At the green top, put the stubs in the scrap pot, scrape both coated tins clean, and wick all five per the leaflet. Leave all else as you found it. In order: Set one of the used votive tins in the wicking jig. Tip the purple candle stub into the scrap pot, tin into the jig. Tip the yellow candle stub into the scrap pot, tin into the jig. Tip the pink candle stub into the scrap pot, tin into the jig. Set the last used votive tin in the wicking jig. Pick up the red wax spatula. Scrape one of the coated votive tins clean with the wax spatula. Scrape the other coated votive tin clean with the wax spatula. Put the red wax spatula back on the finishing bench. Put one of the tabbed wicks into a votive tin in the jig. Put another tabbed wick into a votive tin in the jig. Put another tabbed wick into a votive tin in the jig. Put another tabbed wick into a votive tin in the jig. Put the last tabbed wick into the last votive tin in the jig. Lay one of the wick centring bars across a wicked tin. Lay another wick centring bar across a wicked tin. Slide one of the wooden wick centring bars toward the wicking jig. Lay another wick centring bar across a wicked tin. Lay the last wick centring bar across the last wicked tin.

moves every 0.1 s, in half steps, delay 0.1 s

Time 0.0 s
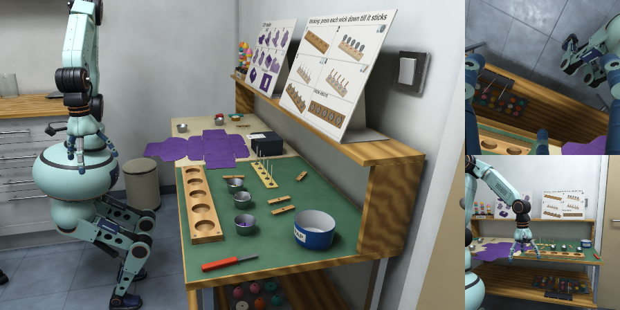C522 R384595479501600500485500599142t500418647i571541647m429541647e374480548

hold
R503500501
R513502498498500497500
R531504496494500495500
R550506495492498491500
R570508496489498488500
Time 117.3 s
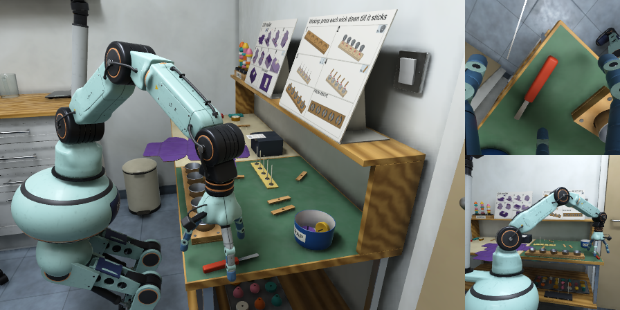C522 R492613389497600498464501593142t500419647i570540647m430541647e438519449

hold
R502498503t500513500i490494500m510494500
R505494511t500513500
R507486522t500512500i490495500
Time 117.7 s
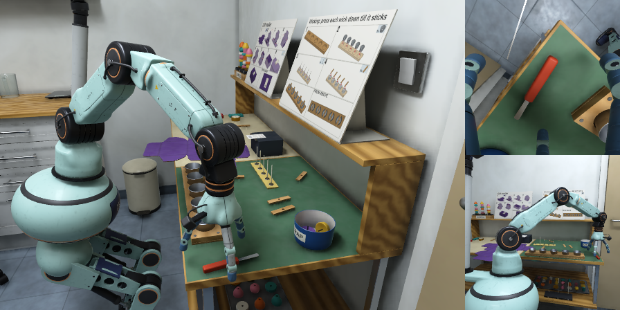C522 R492613389497600498464501593142t500421647i569540647m431540647e438519449

R514478534500502500500t500507499i491495499m508495499
R517474542t500505500i490495500m509495500
R518472544502502499500t500505500i490494500m509494500
R519470545502502499500t500505500i490494500m510494500
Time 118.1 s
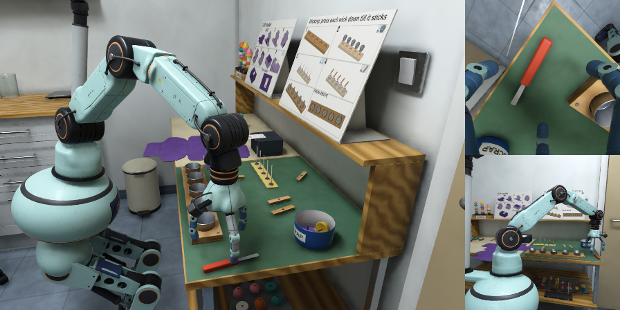C522 R495609396497600498465501594113t500435646i556532647m444533647e438515453

R520470544t500507500i490494500m509494500
R519474545500502500500t500508500i490494500m510494500
R521478549t500508500i490494498m510494499
R519486550503504501500t500508500i490494494m510494495
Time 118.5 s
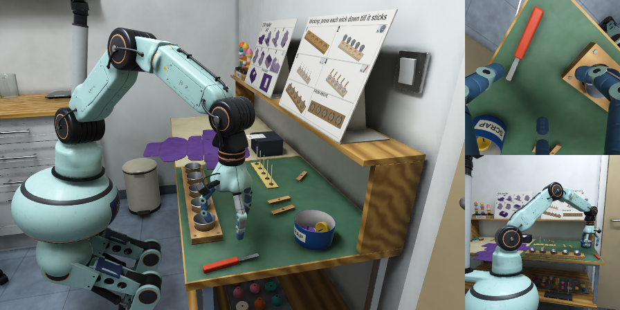C522 R499602406498600498466501594091t500442647i544525647m455526647e438511459

R521492551t500508500i490494490m510494491
R522498550500502500500t500508500i489494488m512493487
R523500552500502500500t500512494i490494491m510494490
R523500555t500512491i490495495m510495494
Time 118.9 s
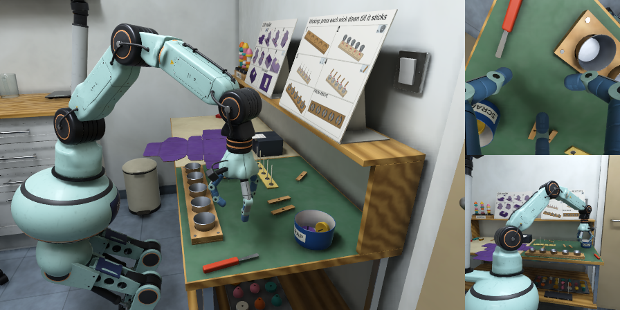C522 R504600417498600499468500595064t500452647i531518638m469518639e438509465

R522500553502502499500t500512489i492495498m508495498
R522500553t500512491i495497500m505497500
R522500553500502500500t500509494i497498500m504498500
R521500551500504500500t500507497m502499500
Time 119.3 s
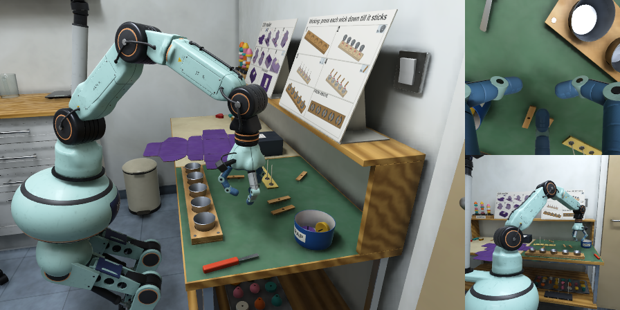C522 R509600428498600499470500595038t500467635i521512633m479512633e440508470

R522500553t500505499
R523500555502502499500t500505500
R522500553t500495501i497498498m503498498
R521498551500502500500t500502500i500500499m500500499
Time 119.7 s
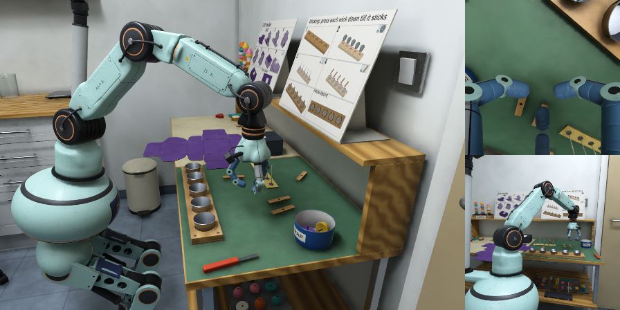C522 R514600440498600499472500596030t500475633i520511633m481511633e441507475

R522498553500502500500i500501500m499500500
R522500553502502499500i501501501m499501501
R523502552502502499500
R523500552
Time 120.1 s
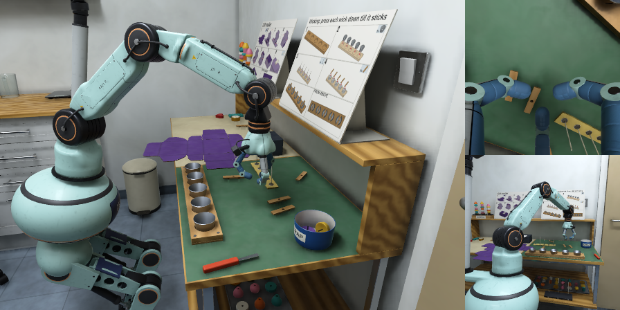C522 R518600451498600499473500596029t500477633i519511632m481511632e443508480

R522500553500502500500
R522500553500504500500
R522500553
R521502551501502497500
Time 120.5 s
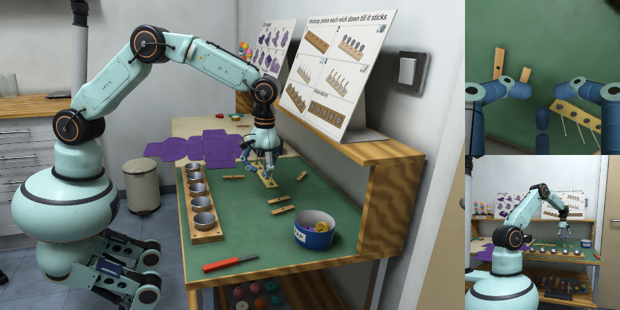C522 R523600463499600499475500597029t500477633i519511633m481511633e445509484

R521504551
R522504553502502499500
R523504552
R522504550500502500500
